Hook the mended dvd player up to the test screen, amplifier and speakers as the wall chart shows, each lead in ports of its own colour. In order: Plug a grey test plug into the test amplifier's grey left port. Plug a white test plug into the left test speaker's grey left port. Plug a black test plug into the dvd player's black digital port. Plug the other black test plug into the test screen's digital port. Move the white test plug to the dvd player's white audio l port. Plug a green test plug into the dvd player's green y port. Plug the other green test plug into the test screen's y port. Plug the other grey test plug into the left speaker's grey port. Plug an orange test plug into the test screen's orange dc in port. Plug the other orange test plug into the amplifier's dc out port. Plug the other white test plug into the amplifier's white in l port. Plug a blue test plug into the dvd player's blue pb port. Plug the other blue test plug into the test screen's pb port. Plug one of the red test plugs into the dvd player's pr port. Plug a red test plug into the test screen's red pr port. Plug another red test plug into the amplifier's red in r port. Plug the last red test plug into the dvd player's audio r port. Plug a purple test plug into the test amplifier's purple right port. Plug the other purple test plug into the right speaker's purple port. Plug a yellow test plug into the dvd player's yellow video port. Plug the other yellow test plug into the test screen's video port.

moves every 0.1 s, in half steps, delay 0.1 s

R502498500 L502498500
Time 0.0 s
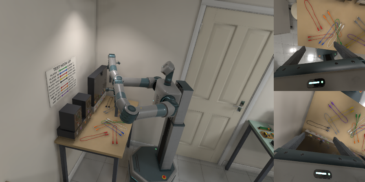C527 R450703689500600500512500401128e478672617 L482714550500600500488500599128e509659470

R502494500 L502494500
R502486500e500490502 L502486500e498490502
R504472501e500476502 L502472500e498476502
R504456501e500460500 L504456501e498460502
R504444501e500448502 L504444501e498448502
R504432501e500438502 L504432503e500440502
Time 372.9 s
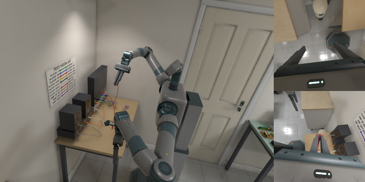C527 R476654557468576444413500549010e544605666 L497706429500600500517500599128e543652359

R502624547505530497500e509524518
R502638549505532497500e499530516
R503642553505538497500e492534513
R504640558505546497500
R506638560505550497500
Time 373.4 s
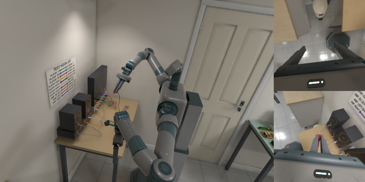C527 R475681567457579455428500569010e544612670 L497706429500600500517500599128e543652359

R504634560505552497500e460568507
R498636559503554494500e449578501
R494636556503556494500e438588493
R489636553503558492500e429594486
R485636548503558492500e425598479
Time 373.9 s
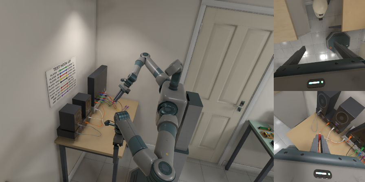C527 R474711579448582476459500591010e534629670 L497706429500600500517500599128e543652359

R482636546503560492500e420598468
R479636541502562490500e421598462
R473638538502560490500e426598459
R467638537501556492500e433600456
R452634532501542494500e447594456
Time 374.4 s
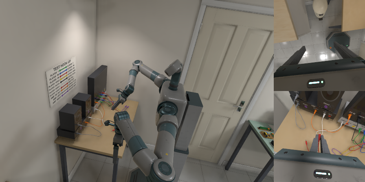C527 R469740588449586500500500600010e519649662 L497706429500600500517500599128e543651359

R432626529501528496500e458580462
R404602528e464556463
R379576528e464532463
R365544527e464516461
R361524526e463506459
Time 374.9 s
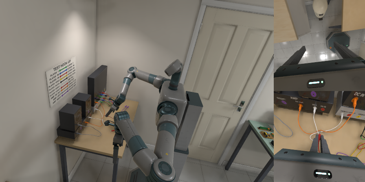C527 R451763593452587509517499599010e510661654 L497706429500600500517500599128e543652359

R374512525e466500462
R393508522e470502464
R418506516e475506469
R441506512e482506477
R466502506e487504483
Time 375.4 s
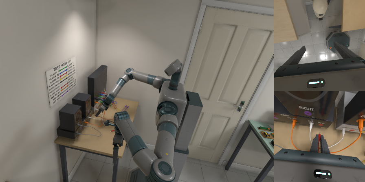C527 R428767597452587509517499599010e505661647 L497706429500600500517500599128e543651359

hold
hold
hold
R502498502
hold
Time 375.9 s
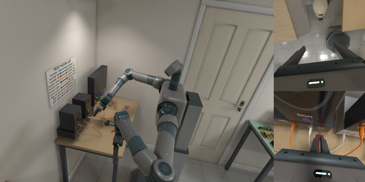C527 R425767598452587509516499599010e504661646 L497706429500600500517500599128e543652359

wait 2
R500498502
R495500503
R491500503
R489500504
R489498504
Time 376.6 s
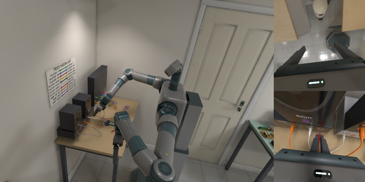C527 R423767598452587509517499599010e503662645 L497706429500600500517500599128e543652359

R489498502
R489498502
R489498502
R487498504
R487498506
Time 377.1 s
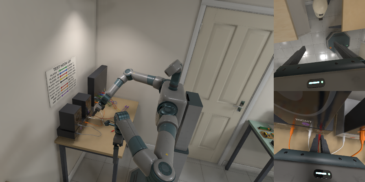C527 R421767598452587509516499599010e503662644 L497706429500600500517500599128e543652359

R485498505
R485498505
R483498505500502502500
R481498507
R481498507
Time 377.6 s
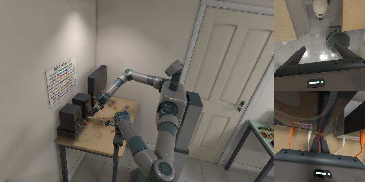C527 R419767599453588509517499599010e502662643 L497706429500600500517500599128e543652359

R502500502500500500500
R502498502500500502500
hold
hold
hold
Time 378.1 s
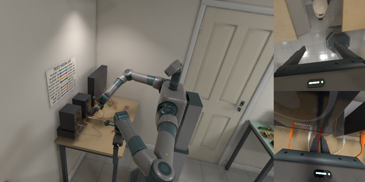C527 R419767599453588509517500599010e502662643 L497706429500600500517500599128e543652359

hold
hold
R502498502499500504500
hold
hold
hold
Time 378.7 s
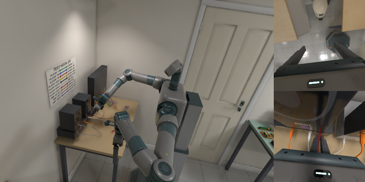C527 R419767599452587508517500599010e502663644 L497706429500600500517500599128e543652359

R502498502502500500500
hold
hold
hold
R502498502500500500514
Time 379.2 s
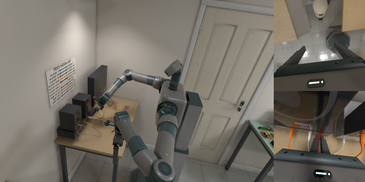C527 R419767599452587509517499599010e502662644 L497706429500600500517500599128e543652359

hold
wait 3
R502498502
R508490501
R516478499
R536458494500498502500
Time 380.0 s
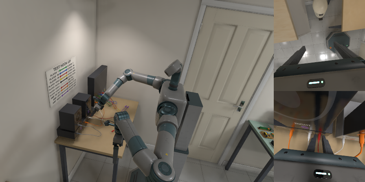C527 R420766599452587509517499599024e503662644 L497706429500600500517500599128e543652359

R555440487500494502500e523460532
R581440478500480502500e536456547
R604458465500464502500e545464555
R621482456500448502500e553480558
R629502449500438502500e564510564
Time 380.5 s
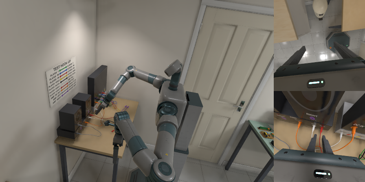C527 R436757594449586501500499600024e510655654 L497706429500600500517500599128e543652359

R631514446498432502500e572534565
R632518444498430502500e574548562
R630520444497430504500e577554558
R630518444497430504500e573550549
R627518445495432503500e568542542
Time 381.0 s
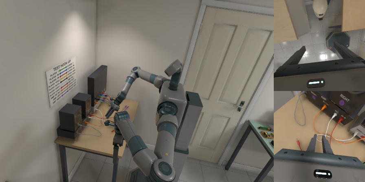C527 R463760583454585476452499588024e526663667 L497706429500600500517500599128e543652359

R623518446495432503500e561536535
R612524453495440503500e548534525
R592536459496450501500e532532516
R566544473498466500500e522544504
R537544484498480500500e514540500
